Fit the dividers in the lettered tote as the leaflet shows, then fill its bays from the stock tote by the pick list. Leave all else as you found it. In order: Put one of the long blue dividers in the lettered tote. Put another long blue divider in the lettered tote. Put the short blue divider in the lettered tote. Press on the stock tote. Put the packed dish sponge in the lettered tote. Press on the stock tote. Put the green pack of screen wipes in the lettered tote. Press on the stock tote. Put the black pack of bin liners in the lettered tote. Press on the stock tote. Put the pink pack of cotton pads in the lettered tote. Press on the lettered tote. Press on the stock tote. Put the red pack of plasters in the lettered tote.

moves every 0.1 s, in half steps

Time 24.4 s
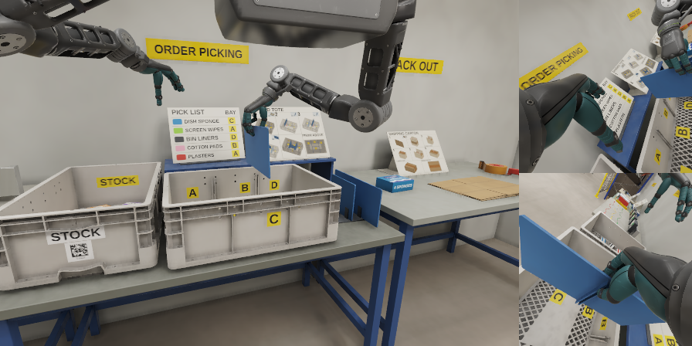C515 R495527501498600501404499472010t516532624i524557626m506558625r490543556e587507459 L422493499513590543454543422096t515512623i521394624m504394625r487393622e393467372

R398498461e470484547 L448500490506522534500
R402500462e476476558 L448502490504520533500
R408506462e475474559 L448500490503520534500
R421510466500500503500e473474552 L448500490501520535500
R436514473e472482531 L448500490501520535500
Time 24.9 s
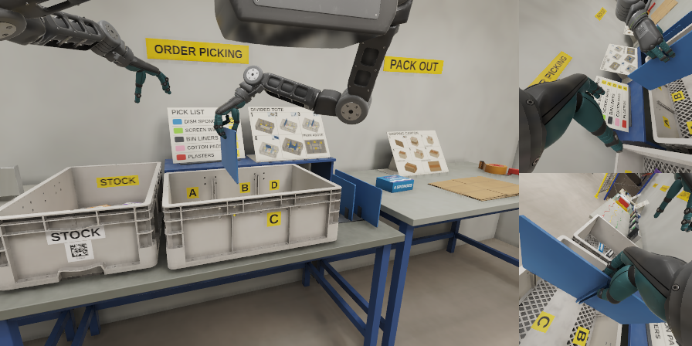C515 R473528492499600502404499472010t516532624i524557626m506558625r490543556e578501472 L409493496495589545431529433096t515512623i521394624m504394625r487393622e390462371

R456516482t500509498 L446500489500520534500
R472516489 L448502487500522534500
R486510494 L448500490497520534500
R494506500 L448500490496520535500
L446500492496518535500
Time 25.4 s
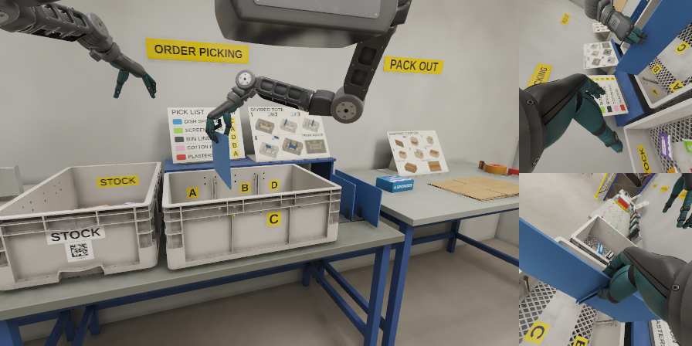C515 R466532489498600501404498472011t515532625i524557625m506558625r490543556e574500473 L392493493474584547414501449096t515512623i521394624m504394625r487393622e388457372

L448502490494518534500
R500498500 L450502490494518534500
L453500490494516531500
L463500492496512524500
L476500496499508516500
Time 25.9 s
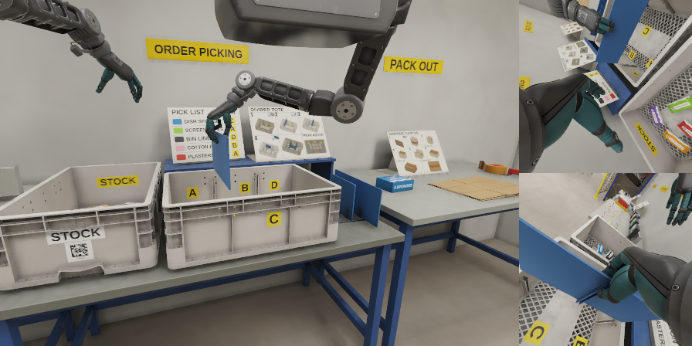C515 R466532489498600501404498472011t515532625i524557625m506558625r490543556e574501473 L380493491459577548411476462096t515512623i521394624m504394625r487393622e386451373

L490502499499504507500
hold
L500500500
hold
Rt502510497
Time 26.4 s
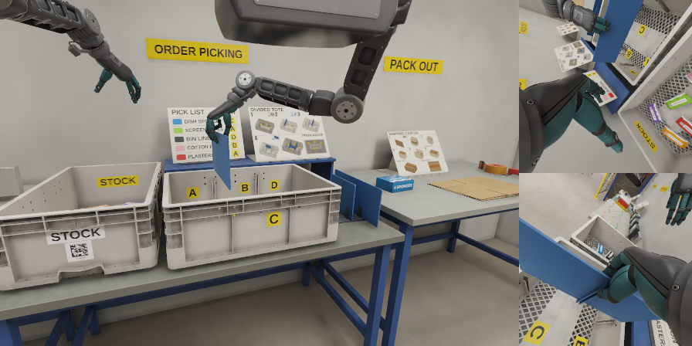C515 R466532489498600501404498472011t515532625i524557625m506558625r490543556e574501473 L379493491458577548411474463096t515512623i521394624m504394625r487393622e386451373

R503502497503498503500
R504510493506498506500
R503528494504498504500 L500500500
R500542497
R497548500
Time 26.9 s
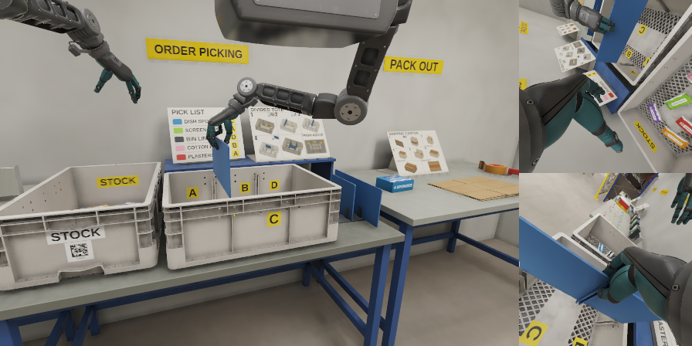C515 R466538489495600504404496471010t515532624i524557625m506558625r490543556e576502471 L379493491458577548411474463096t515512623i521394624m504394625r487393622e386451373

R499548499
R500550497
R500546500
R500528500
hold
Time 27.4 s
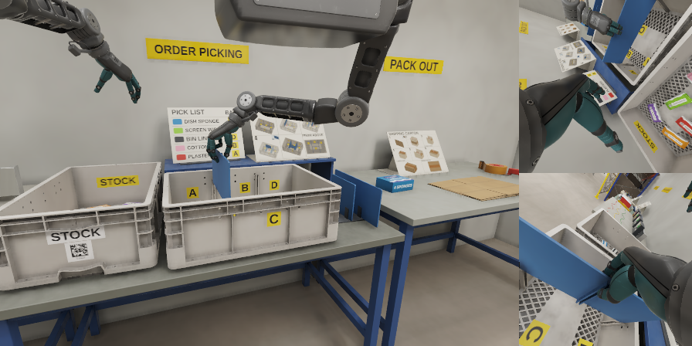C515 R466549488495600504405496471010t515532624i524557625m506558625r490543556e576503468 L379493491458577548411474463096t515512623i521394624m504394625r487393622e386451373

hold
hold
R500510500
R500524500501500501500
R500546500
